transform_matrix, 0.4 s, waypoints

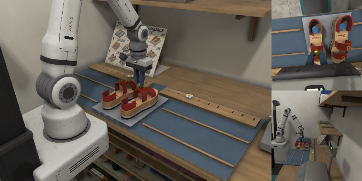R 432 -41 912, 0 0 -100, 5 100 0, 18. Base. Camera -320 -633 1390, 68 56 -48, 62 -78 -3
matrix: -0.999 0.050 0.002 0.432 0.050 0.999 -0.002 -0.041 -0.002 -0.002 -1.000 0.912; gripper: 0.018
base: 0.000 0.000 0.000

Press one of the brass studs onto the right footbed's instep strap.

matrix: -0.999 0.050 0.004 0.432 0.050 0.999 0.000 -0.041 -0.004 0.000 -1.000 0.903; gripper: 0.000
